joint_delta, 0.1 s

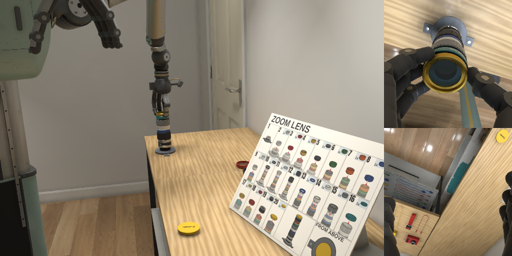R joints 135 -2 -116 81 -71 48 81, 515 45 1348, 0 0 -100, 0 100 0, 126, tips 0 -75 145, 23 74 147, 0 74 147, -23 74 147. L joints 5 113 -130 95 32 19 -112, -129 680 1024, -2 -2 -100, 96 -29 -2, 47, tips 0 30 144, 23 -24 145, 0 -35 147, -23 -27 146. Torso joints 921. Base. Camera 1231 -270 1363, -75 61 -24, 64 77 -5

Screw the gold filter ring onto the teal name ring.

R500500500501500500500500 L510498485494515505502485t500480494i500507498m500516497r500510498 B500500500
